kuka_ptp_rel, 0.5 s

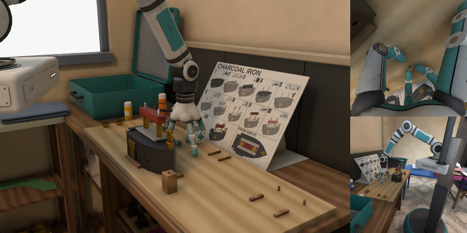R joints -31 56 94 0 30 5, 537 284 19, 0 0 -100, 90 43 0, 31, tips 0 -23 132, 113 -36 129, 14 19 133, -14 19 133, -112 -36 130. Torso joints 768. Base. Camera 398 -746 428, 10 95 -29, 99 -10 -1

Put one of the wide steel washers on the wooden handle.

PTP_REL {A1 0.11, A2 0.83, A3 -2.18, A4 0.00, A5 1.36, A6 -0.11}
GRIP(30.8)
SET_index({index_x -0.5, index_y -0.9, index_z 0.4})
